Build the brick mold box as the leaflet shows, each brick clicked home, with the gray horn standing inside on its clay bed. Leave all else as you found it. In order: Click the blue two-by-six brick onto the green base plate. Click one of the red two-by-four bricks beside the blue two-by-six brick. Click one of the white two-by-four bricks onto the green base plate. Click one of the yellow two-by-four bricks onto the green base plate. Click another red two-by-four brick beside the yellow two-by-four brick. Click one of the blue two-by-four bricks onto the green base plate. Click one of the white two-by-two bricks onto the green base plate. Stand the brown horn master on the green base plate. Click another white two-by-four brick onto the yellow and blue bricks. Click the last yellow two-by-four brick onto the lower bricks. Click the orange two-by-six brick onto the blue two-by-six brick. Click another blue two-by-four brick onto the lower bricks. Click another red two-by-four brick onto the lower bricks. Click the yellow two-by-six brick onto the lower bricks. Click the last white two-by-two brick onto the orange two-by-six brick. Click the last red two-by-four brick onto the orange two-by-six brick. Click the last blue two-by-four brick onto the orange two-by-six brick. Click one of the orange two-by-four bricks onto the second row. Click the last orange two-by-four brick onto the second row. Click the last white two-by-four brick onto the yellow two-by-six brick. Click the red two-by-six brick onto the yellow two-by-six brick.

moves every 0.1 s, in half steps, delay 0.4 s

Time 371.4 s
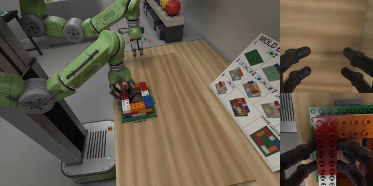C546 R470621367501600501599499516024t518480645i518520645m482521645r482480645e405583334 L485609440500600500484500599049t519533646i518467647m482467647r482533646e412569433

hold
R497524497t500524489i500465483m500464482r500534483
R500508498t500509497i500487496m500486496r500513496
R500504498t500499500i500499500m500499500r500500501
R498504499t500499500i500501500m500501500r500500501
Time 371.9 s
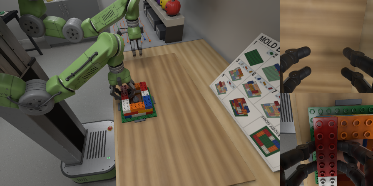C546 R470622367502600501599498516024t518480645i518520645m482521645r482481644e405584334 L485609440500600500484500599049t519533646i518467647m482467647r482533646e412569433

R498498499t500499500i500502500m500502500r500500499e498492499
R498490499t500499500i500502500m500502500r500500499
R498482499t500495500i500505500m500506500r500495499
R500476498t500490501i500509501m500509501r500490501
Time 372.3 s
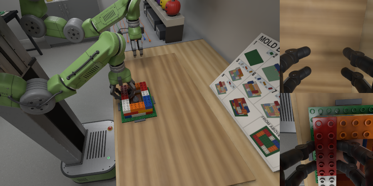C546 R471622367500600500599500516027t518478645i518521645m482521645r482478645e405583334 L486610441500600500483500599049t519533646i518467647m482467647r482533646e412569433

R505470486t500492501
R513468468i500506501
R528476439
R542486411t500499500
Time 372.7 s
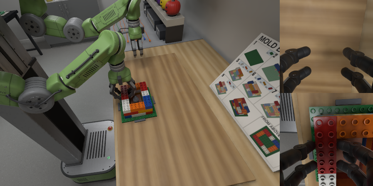C546 R470620367500600500599500516032t518476645i518524645m482525646r482477645e405581334 L486610441500600500484500599049t519533646i518467647m482467647r482533646e412569433

R553490388m500501500
R554490377
R546490369
R535490368
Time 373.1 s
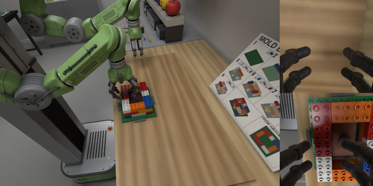C546 R474614360500600500599500516048t518468646i518532646m482532646r482468646e406577334 L486609441500600500484500599049t519533646i518467647m482467647r482533646e412569433

R529490375i500501500
R523490387
R519490411
R515490435
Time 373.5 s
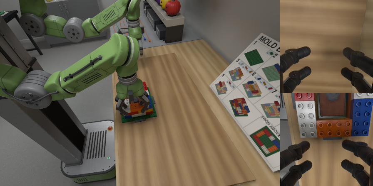C546 R485612335500600501599500516049t518467646i518532646m482533646r482467646e412574332 L486610441500600500484500599049t519533646i518467647m482467647r482533646e412569433

R508492459
R503496479
R500498492
Re500484502
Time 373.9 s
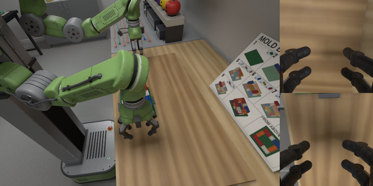C546 R489611313500600501599500516050t518467646i518533646m482533646r482467646e419572328 L486609440500600500484500599049t519533646i518467647m482467647r482533646e412569433

hold
hold
hold
hold
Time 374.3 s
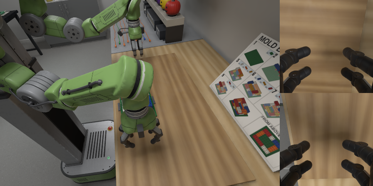C546 R491610306500600500599500516050t518467646i518533646m482533646r482467646e421571326 L486609440500600500484500599049t519533646i518467647m482467647r482533646e412569433

hold
hold
hold
hold
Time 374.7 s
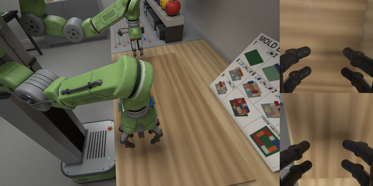C546 R491610305500600500599500516050t518467646i518533646m482533646r482467646e421570326 L486609440500600500484500599049t519533646i518467647m482467647r482533646e412569433

hold
hold
hold
hold
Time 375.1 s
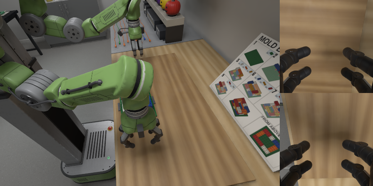C546 R491610305500600500599500516050t518467646i518533646m482533646r482467646e421570326 L486609440500600500484500599049t519533646i518467647m482467647r482533646e412569433

hold
hold
hold
hold
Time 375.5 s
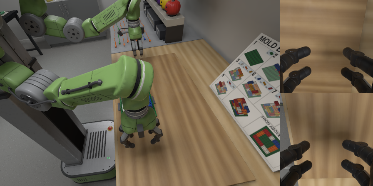C546 R491610305500600500599500516050t518467646i518533646m482533646r482467646e421570326 L486609440500600500484500599049t519533646i518467647m482467647r482533646e412569433

done
